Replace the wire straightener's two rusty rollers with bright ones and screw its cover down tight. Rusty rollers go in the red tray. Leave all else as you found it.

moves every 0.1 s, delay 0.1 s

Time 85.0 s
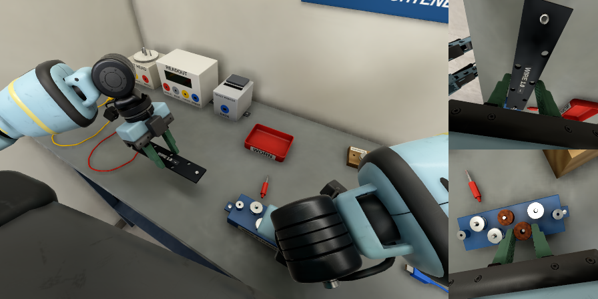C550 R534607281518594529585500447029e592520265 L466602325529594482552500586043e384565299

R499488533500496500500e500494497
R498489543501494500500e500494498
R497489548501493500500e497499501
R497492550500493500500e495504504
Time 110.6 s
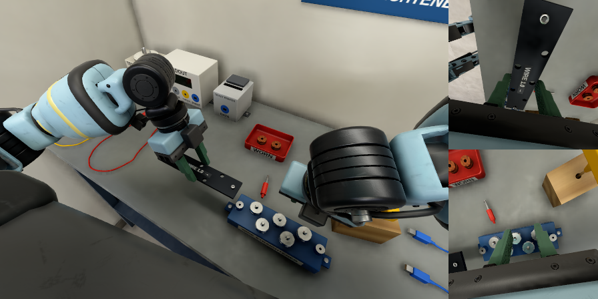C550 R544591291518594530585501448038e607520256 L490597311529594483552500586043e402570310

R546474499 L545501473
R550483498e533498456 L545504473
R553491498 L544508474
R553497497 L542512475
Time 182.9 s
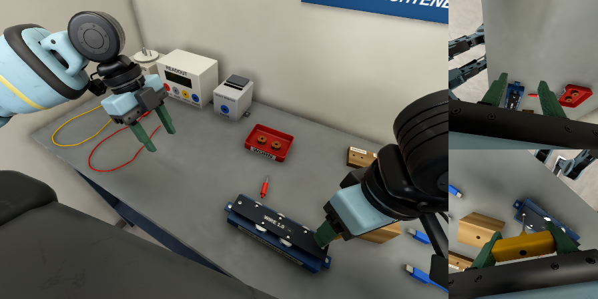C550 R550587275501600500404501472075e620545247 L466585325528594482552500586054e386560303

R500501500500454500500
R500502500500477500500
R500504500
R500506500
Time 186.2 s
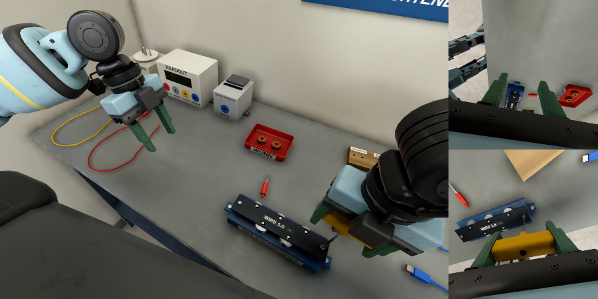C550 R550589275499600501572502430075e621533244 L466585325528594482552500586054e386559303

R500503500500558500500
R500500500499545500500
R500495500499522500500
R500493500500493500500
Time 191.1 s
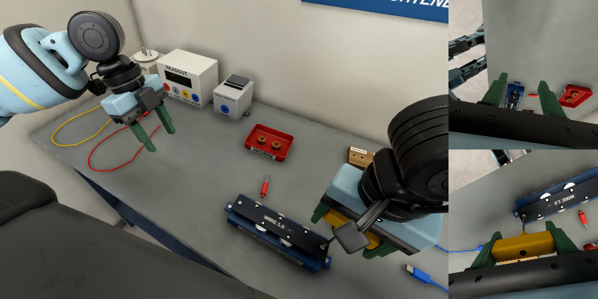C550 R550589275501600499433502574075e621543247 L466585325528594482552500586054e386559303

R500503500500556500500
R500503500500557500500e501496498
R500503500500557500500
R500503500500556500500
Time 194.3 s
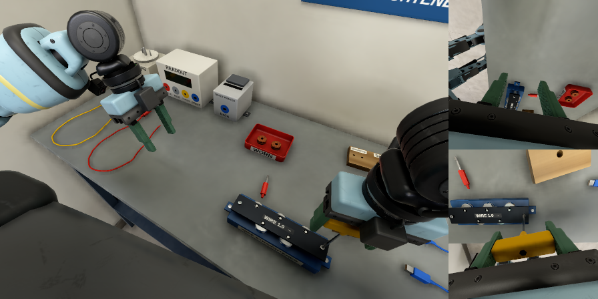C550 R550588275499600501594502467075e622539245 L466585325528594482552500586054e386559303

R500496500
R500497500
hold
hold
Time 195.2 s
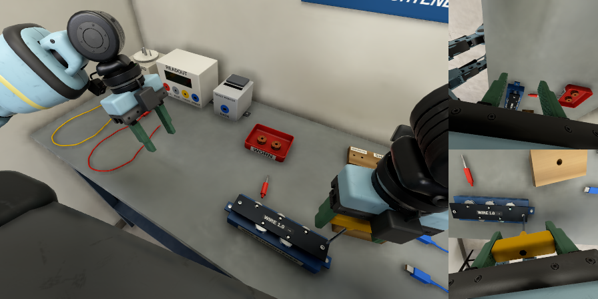C550 R552583276499600501597502476075e622537244 L466585325528594482552500586054e386559303

R528485516500456500500
R529491517500454500500
R529497517500454500500
R529501517501454500500
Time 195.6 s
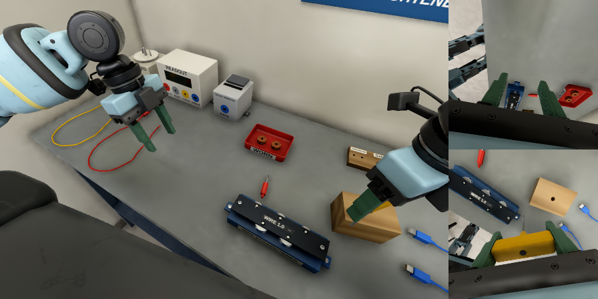C550 R563577282498600500593502537075e626536238 L466585325528594482552500586054e386559303

R528504516501455500500
R527505515500457500500e504506494
R522506512500465500500e503502495
R515504509501475500500
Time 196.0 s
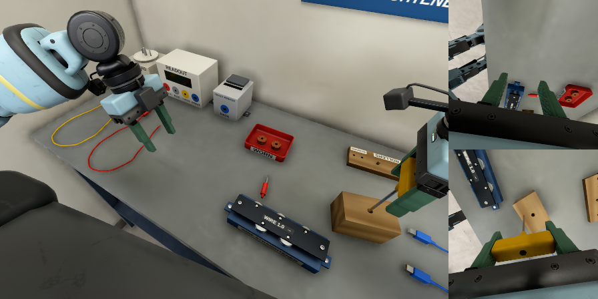C550 R576578289498600499550502586075e628540235 L466585325528594482552500586054e386559303

R508501505501486499500
hold
R500500500500499500500
hold
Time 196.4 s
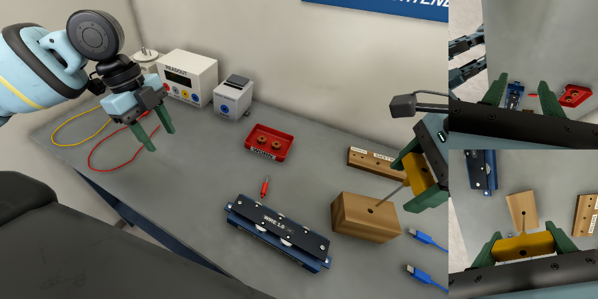C550 R580579291499600499528501596075e629540234 L466585325528594482552500586054e386559303

R500501500
R500506500
R499513499
R499516499
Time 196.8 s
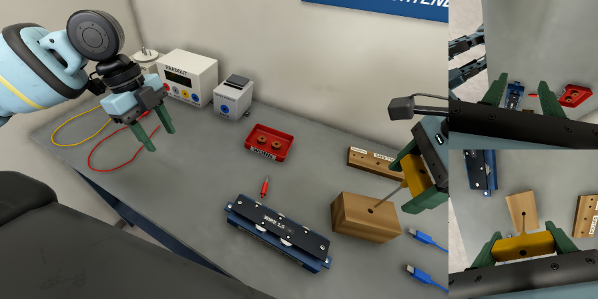C550 R580581291499600499528501596075e629541234 L466585325528594482552500586054e386559303

R500516499
R500519500
R500524500
R500527500
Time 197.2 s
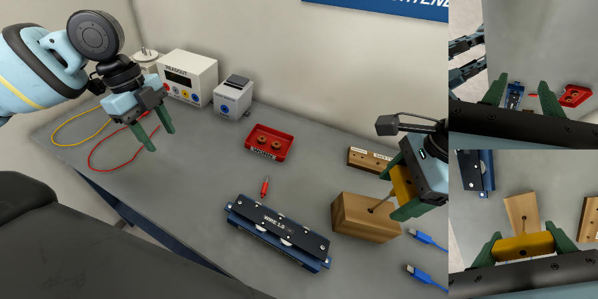C550 R580588291499600499528501596075e629544233 L466585325528594482552500586054e386559303

R500526500
R500521500
R500515500500500501514
R500508500
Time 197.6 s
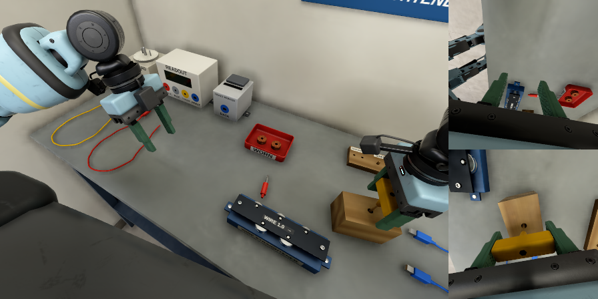C550 R580599291499600499528502596077e629550233 L466585325528594482552500586054e386559303

hold
hold
hold
hold
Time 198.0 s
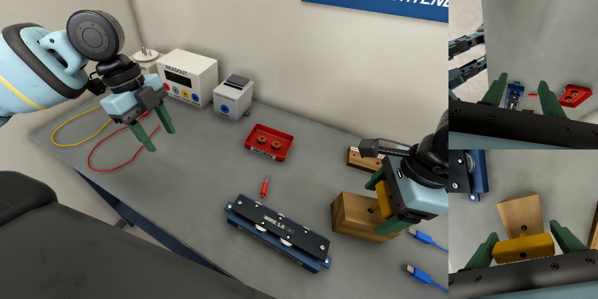C550 R580601291498600499528502596089e629551232 L466585325528594482552500586054e386559303

hold
R500489500
R500476500
R500466499
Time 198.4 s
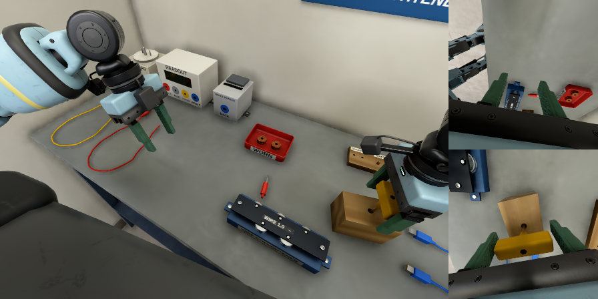C550 R580597291498600499528502596089e629550232 L466585325528594482552500586054e386559303

R500463497501500499500e501480499
R498464492507500498500
R496467486513500497500
R496471482515500496500
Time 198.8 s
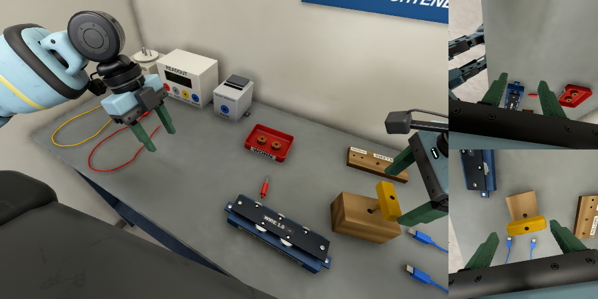C550 R579582288500600506528494596089e630543231 L466585325528594482552501586054e386559303

R496473482515500496500
R496480486512500497500
R498486491509500498500
R499493496
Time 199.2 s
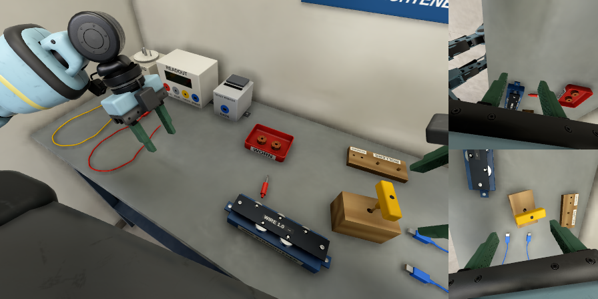C550 R578572282506596526527473592089e634538223 L466585325528594482552500586054e386560303

hold
hold
hold
hold
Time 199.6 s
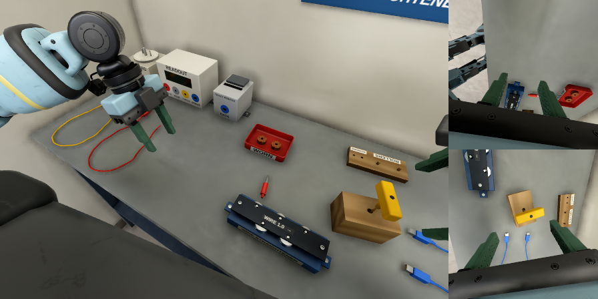C550 R578571281506596528527471592089e634538222 L466585325528594482552500586054e386559303

hold
hold
hold
hold
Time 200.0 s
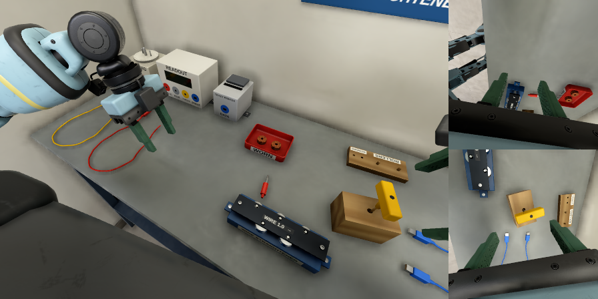C550 R578571281506596528527471592089e634538222 L466585325528594482552500586054e386560303

hold
hold
hold
hold
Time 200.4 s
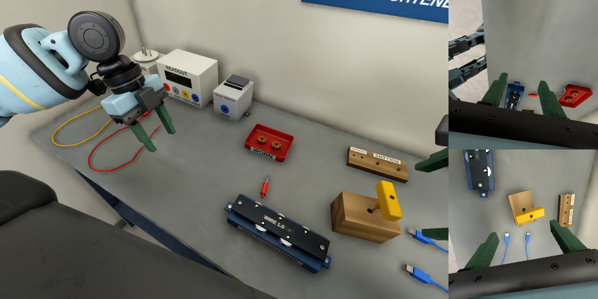C550 R578571281506596528527471592089e634538222 L466585325528594482552500586054e386560303

done
